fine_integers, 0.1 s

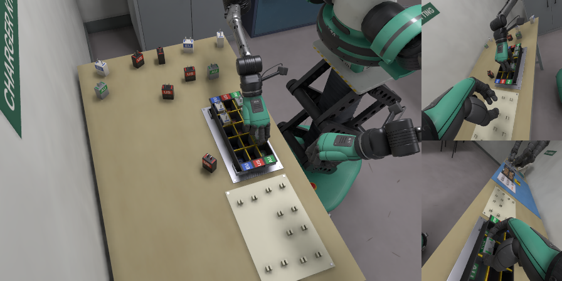R 444 137 866, -1 -1 -100, 17 99 -1, 36, tips 15 21 124, 24 71 126, 6 73 126, -10 43 56, -22 42 51. L 402 372 1004, 3 -4 -100, -62 78 -5, 13, tips 15 -33 124, 24 -61 126, 6 -61 125, -10 -41 66, -22 -39 60. Base. Camera 857 701 1751, -24 -54 -80, -92 40 0
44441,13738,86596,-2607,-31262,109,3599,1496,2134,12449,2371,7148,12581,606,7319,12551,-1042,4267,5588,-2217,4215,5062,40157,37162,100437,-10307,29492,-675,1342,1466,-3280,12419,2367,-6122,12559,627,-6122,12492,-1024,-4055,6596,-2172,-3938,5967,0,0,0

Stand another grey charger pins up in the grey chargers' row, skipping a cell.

44395,13768,86440,-2611,-31263,92,3715,1492,2021,12454,2366,7253,12583,628,7403,12538,-1071,4247,5579,-2148,4129,5102,40153,37159,100444,-10308,29490,-674,1368,1462,-3278,12420,2364,-6117,12561,625,-6127,12489,-1027,-4062,6547,-2149,-3940,5965,0,0,0
